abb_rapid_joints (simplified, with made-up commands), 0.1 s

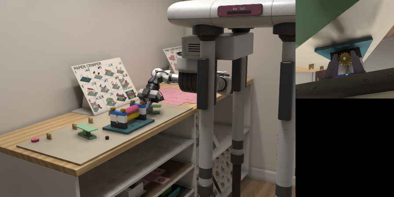R joints 94 75 -88 110 -60 85 105, 607 -135 912, 0 71 -71, -100 -1 -1, 30. Torso joints 647. Base. Camera -386 1198 1381, 57 -79 -23, -82 -57 -4
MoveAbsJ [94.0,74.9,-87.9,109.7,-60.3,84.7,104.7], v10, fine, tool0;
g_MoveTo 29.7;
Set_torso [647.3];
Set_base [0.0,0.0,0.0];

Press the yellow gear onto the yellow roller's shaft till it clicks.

MoveAbsJ [93.9,74.9,-88.0,110.2,-60.4,84.3,105.2], v30, fine, tool0;
g_MoveTo 0.5;
Set_base [-0.1,-0.2,0.0];
